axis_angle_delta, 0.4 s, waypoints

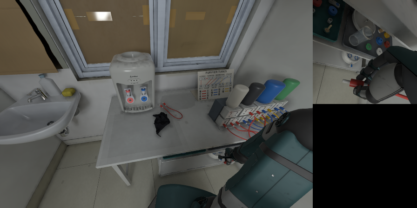R 374 -218 653, -25 -16 -95, 95 -21 -21, 7, tips 15 34 124, 22 57 126, 4 55 125. Base. Camera 22 190 1397, 73 15 -66, 20 -98 0

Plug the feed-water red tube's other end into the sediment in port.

position: -0.1 0.5 14.9; rotation: 0.52 0.12 -0.84 13.7; gripper: 0.0; thumb: 0.2 1.5 -0.5; index: -0.1 -1.1 -0.4; middle: 0.1 -0.4 -0.2
